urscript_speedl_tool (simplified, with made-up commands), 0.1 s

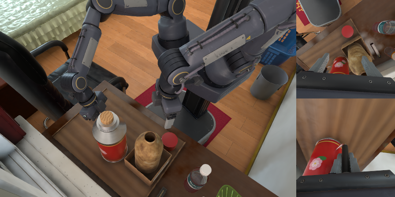R -136 778 421, 41 90 -15, 35 0 94, 17. L 82 603 358, -1 100 0, 24 0 -97, 86. Base. Camera 889, 4 82 57, 100 -5 0

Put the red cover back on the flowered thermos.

right: speedl(in_tool([-0.003, -0.001, 0.001, 0.00, 0.00, 0.00]), a=5)
right: rq_move(255)
left: speedl(in_tool([0.128, 0.016, 0.189, -0.02, 0.01, -0.32]), a=5)
left: rq_move(55)
set_base([0.000, 0.000, 0.00])
